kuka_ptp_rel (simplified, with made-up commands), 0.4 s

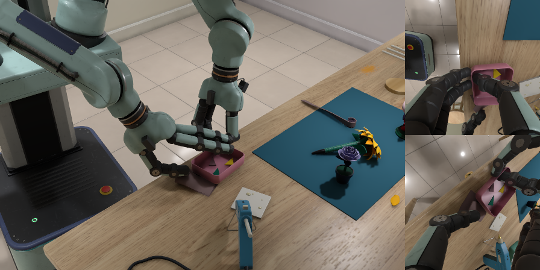R joints -12 62 16 78 -35 32 -33, 721 147 35, 26 45 -85, 39 76 52, 94, tips 0 5 166, 15 122 159, -15 121 160. L joints -13 47 -32 87 6 54 157, 676 262 31, 8 -19 -98, 97 24 3, 0, tips 0 10 176, 15 -11 178, -15 -10 178. Torso joints 402. Camera 1374 -238 745, -65 43 -62, 55 84 1

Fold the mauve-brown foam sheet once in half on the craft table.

R: PTP_REL {A1 -1.80, A2 1.23, A3 -1.95, A4 0.34, A5 0.18, A6 -2.26, A7 3.41}
R: GRIP(94.4)
